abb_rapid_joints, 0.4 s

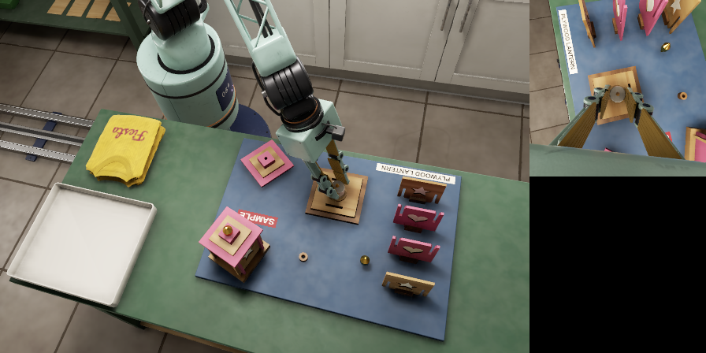R joints 37 24 122 23 16 -39, 627 -404 81, 33 -11 -94, -33 -95 0, 37. Torso joints 14. Camera 733 -916 1103, -25 42 -87, 95 29 -13
MoveAbsJ [37.0,24.5,121.8,22.9,15.7,-39.0], vmax, fine, tool0;
g_MoveTo 36.6;
Set_torso [14.1];

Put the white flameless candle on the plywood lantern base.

MoveAbsJ [37.3,25.0,122.3,27.6,14.7,-43.8], vmax, fine, tool0;
g_MoveTo 31.6;
